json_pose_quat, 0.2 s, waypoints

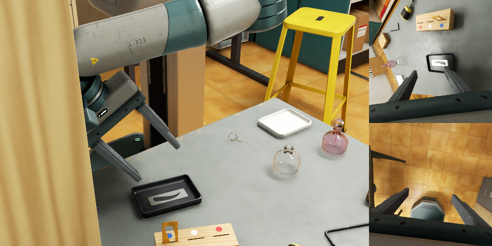R 698 54 1017, 0 0 -100, 0 -100 0, 128. L 359 622 845, -55 15 -82, 79 -21 -57, 80. Camera 705 1172 1318, -51 -68 -53, -80 60 0
{"right": {"position": [0.698, 0.054, 1.017], "rotation": [0.001, 1.000, 0.000, -0.001], "gripper": 0.128}, "left": {"position": [0.359, 0.622, 0.845], "rotation": [0.238, -0.757, -0.580, 0.183], "gripper": 0.080}}

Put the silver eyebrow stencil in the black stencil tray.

{"right": {"rotation": [0.001, 1.000, 0.000, 0.000]}, "left": {"position": [0.367, 0.620, 0.879], "rotation": [0.240, -0.757, -0.580, 0.184]}}
